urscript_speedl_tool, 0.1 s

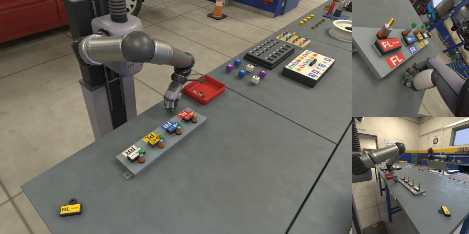R 18 660 768, 0 100 0, -55 0 -84, 5, tips 13 31 104, 20 48 106, 6 48 105, -8 34 53. Base. Camera 1524, 3 68 74, 100 -4 0

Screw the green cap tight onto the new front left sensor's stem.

speedl(in_tool([-0.002, 0.000, -0.102, 0.00, -0.01, -0.18]), a=5)
rq_move(255)
set_thumb([0.000, 0.000, 0.000])
set_index([0.000, 0.000, 0.000])
set_middle([0.000, 0.000, 0.000])
set_ring([0.000, 0.000, 0.000])
set_base([0.000, 0.000, 0.00])
